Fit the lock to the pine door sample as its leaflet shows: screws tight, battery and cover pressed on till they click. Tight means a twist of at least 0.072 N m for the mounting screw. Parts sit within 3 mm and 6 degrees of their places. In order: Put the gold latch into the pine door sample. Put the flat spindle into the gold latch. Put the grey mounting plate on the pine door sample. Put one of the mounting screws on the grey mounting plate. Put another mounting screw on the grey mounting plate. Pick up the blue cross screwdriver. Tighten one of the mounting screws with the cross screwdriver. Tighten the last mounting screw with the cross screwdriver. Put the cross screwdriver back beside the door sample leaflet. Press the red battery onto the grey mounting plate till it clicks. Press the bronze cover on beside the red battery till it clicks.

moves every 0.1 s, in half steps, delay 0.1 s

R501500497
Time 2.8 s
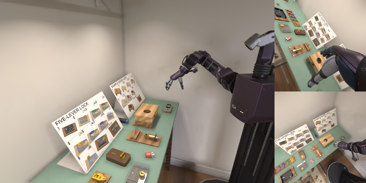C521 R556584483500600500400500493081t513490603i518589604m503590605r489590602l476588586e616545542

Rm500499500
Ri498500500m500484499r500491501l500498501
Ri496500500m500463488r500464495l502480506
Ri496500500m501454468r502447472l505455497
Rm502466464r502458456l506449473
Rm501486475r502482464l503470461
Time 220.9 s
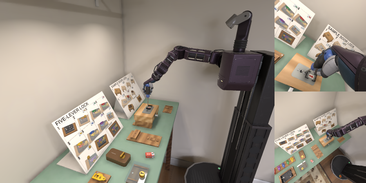C521 R514598507498599489410503544020t512520604i521554605m504552605r492536547l482535543e578535553

R503450538506476498500
R505462552507472497500
R506470559508470499500e531480547
R506474554508470499500
R506476550508472499500
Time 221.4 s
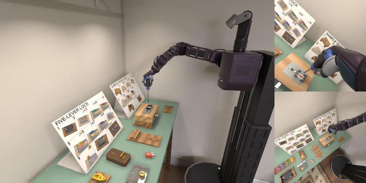C521 R515588519501600495403502524020t513520604i521554605m504552605r492536547l482535543e585529565

R504480540506478499500
R503484532506482499500
R503490518
R502496506
R501500497500500500500
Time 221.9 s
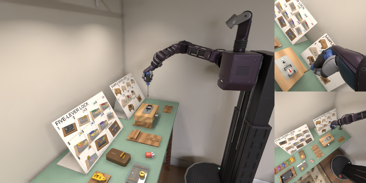C521 R515584528502600500400502508020t513520604i521554605m504552605r492536547l482535543e589529570

hold
B500500501
B504501509
B512502523
B520503539
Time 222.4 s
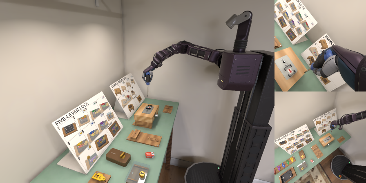C521 R514584526502600500400502506020t513520604i521554605m504552605r492536547l482535543e584529568

Rt501516496i498490497m500494497 B527505553
B532506562
B535507567
B536507570
B534507567
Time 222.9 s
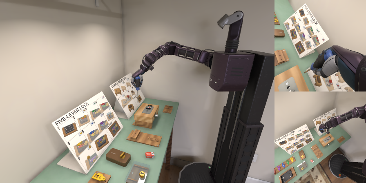C521 R491584492502600500401502485020t512520604i520553605m504552605r492536547l482535543e549529547

R506496498 B530506560
B523505547
B517503533
B509501517
hold
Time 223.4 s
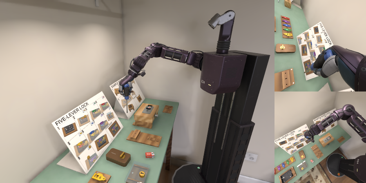C521 R478584461502600501406502467020t512520604i520553605m504552605r492536547l482535543e529529529

hold
hold
hold
hold
Rt500516496i498490496
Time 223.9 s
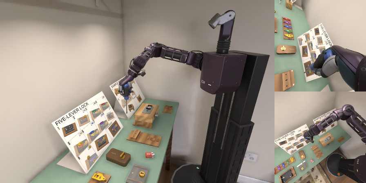C521 R478584461502600501406502467020t512520604i520553605m504552605r492536547l482535543e529529529

hold
hold
hold
hold
R498506510503494501500
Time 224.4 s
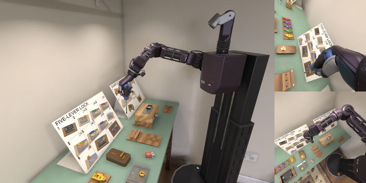C521 R478584461502600500406502467020t511520604i520553605m504552605r492536547l482535543e529529529

R493516525503486503500
R489526540504478505500
R484532548506472504500
R481538556509468505500
R479540562509466505500
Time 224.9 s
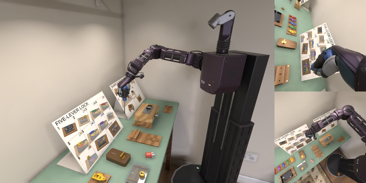C521 R474592472498600506414502449020t511520604i520553605m504552605r492536547l482535543e530534537

R478542564508464508500
R478542566506464508500e514524538
R480544565506464508500
R478542566506464508500
R478544566507462510500
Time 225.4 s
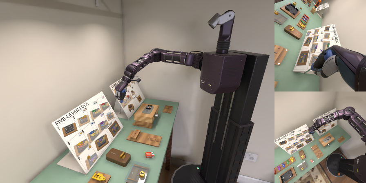C521 R467603489489599509435500424020t511520604i520553605m504552605r492536547l482535543e533542547

R478544566507462510500
R478548566507464510500
R480552561506466508500
R487560545503474507500
R494564527502482506500
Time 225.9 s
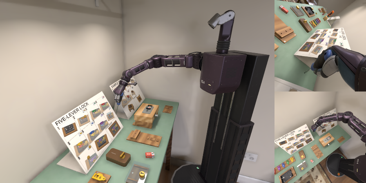C521 R461617505479597509460500408020t511520604i520553605m504552605r492536547l482535543e535555549

R498554512
R501540502
R504520498
R504504498501500502500
hold
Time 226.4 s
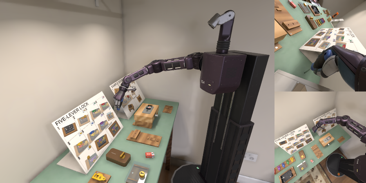C521 R460626507478597509464500407020t511520604i520553605m504552605r492536547l482535543e535562547

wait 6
R502496499
hold
hold
R503496497
hold
R506500498t501515497i498491497m501494497
R512510493t501512498i499492498m501496498
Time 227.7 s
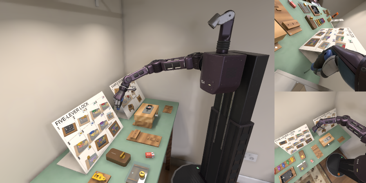C521 R460626507477597509464500407020t511520604i520553605m505552605r492536547l482535543e535561547

R520522487t501510498i499494498m500497498
R531526482t501509498i499495498e504498509
R542534482t502508499i499496499m500498499
R543542484i500497499
R536550489t506508499i500499500
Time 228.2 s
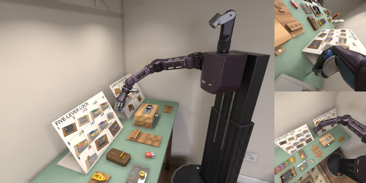C521 R467630503476597509464500407021t508519604i519550604m505553605r492536547l482535543e537561550

R522556495t505508499r500500501l500500501
R509554496i500500501m500495499
R497550499t499502500i500499500m500496499
R489546500t499500500r500500501l500499501
R483544505t499501500r500499502
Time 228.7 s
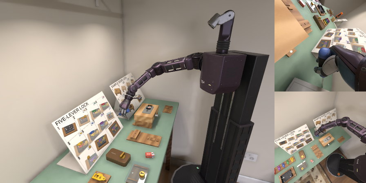C521 R470644502477597509464500407013t513525604i519550604m505550605r492536548l482535544e537570546

R481542506m500498500l501499502
R485534506
R491524504t501503499
R496512502i500499501
Rt501502500i500498500
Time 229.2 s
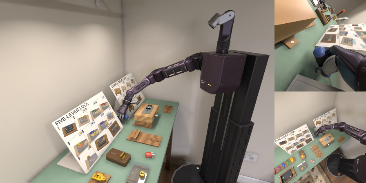C521 R465654504478597509464500407011t513526604i519550604m505548605r492535550l482534546e537578538

hold
Rt500501500i500497499m500499500
Ri500498500
Rt500501500i500499500
Rt500499500i500502500m500502500
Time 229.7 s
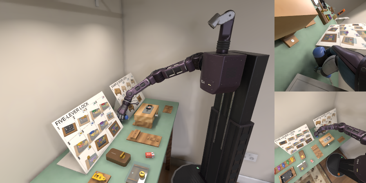C521 R465654504477597509464500407011t513525604i520549605m505547605r492535550l482534546e537578538

Rt500497500i500504500m500504500
Rt500495500i500506500m500506500
Rt500486500i500516500m500517500r500500502l500500501
Ri500513500m500516500r500500503l500499503
Ri500509500m500513500l500499503
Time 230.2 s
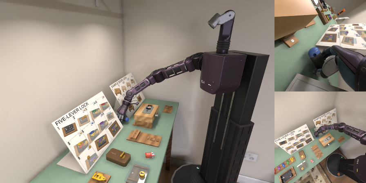C521 R465654504477597509464500407038t513513604i520564605m506563605r492535552l482533547e537578538

Rt500499500m500504500
Rr500500502l500500501
Rm500499500l500500501
hold
Rr500499501
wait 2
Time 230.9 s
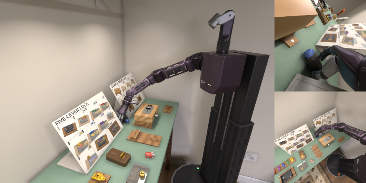C521 R465654504477597509464500407042t513512604i520566605m506567605r492534555l482532550e537578538

R501478497
R503456497
R513436494e497444545
R525430487500498500500t500501500
R537436460498494496500t500506500i500497500m500498500r500500499l500500499
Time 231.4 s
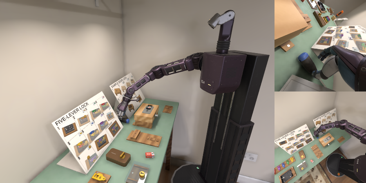C521 R467642503477597509464500407042t513512604i520566605m506567605r492534555l482532550e537568546

R546452430498490494500t500501500i500500501m500500501r499500500l500500501
R547466412499488492500i500499500m500499500l500500501
R547474406499488492500i500501500r500500501e478470475
R548484403499486492500m500499500
R548492405499486492500
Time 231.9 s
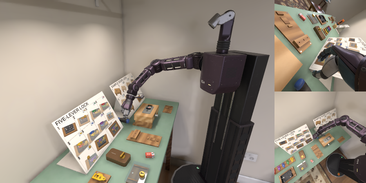C521 R479634482482598505474500404040t513513604i520566606m506566605r492534556l482532550e533559543

R549496402499486492500
R549498402499486492500e480496450
R548498403499486492500e481496445
R548498403497486493500e481500441
R548498405499486492500
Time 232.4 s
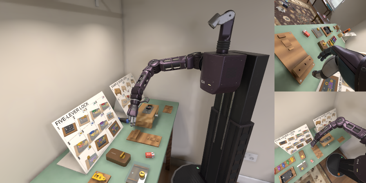C521 R491634457489599502486501401040t513513604i520566606m506566605r492534556l482532550e528559529

R547498406499486492500
R548500403499486492500
R548506403497488493500
R545520409499488494500e502524423
R542532415499488494500e507530421
